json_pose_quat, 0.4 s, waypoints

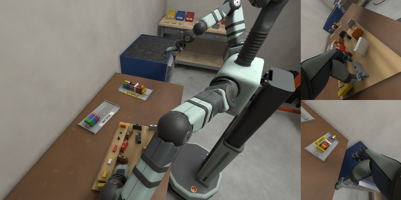R 460 -86 278, 0 0 -100, 100 0 0, 81, tips 13 -10 103, 18 89 104, 3 89 105, -11 90 102. L 251 596 63, -1 0 -100, -59 81 1, 32, tips 13 -8 105, 13 -70 105, 5 -36 62, -9 -33 55. Base. Camera 72 726 718, 40 -62 -68, -82 -58 5
{"right": {"position": [0.460, -0.086, 0.278], "rotation": [0.000, 0.707, 0.707, -0.001], "gripper": 0.081, "thumb": [0.013, -0.010, 0.103], "index": [0.018, 0.089, 0.104], "middle": [0.003, 0.089, 0.105], "ring": [-0.011, 0.090, 0.102]}, "left": {"position": [0.251, 0.596, 0.063], "rotation": [0.006, 0.312, -0.950, -0.004], "gripper": 0.032, "thumb": [0.013, -0.008, 0.105], "index": [0.013, -0.070, 0.105], "middle": [0.005, -0.036, 0.062], "ring": [-0.009, -0.033, 0.055]}, "base": [0.000, 0.000, 0.000]}

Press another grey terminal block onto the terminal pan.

{"right": {"position": [0.460, -0.087, 0.278]}, "left": {"position": [0.251, 0.596, 0.055], "rotation": [0.005, 0.312, -0.950, -0.004], "gripper": 0.031, "index": [0.013, -0.069, 0.105], "ring": [-0.009, -0.034, 0.055]}}
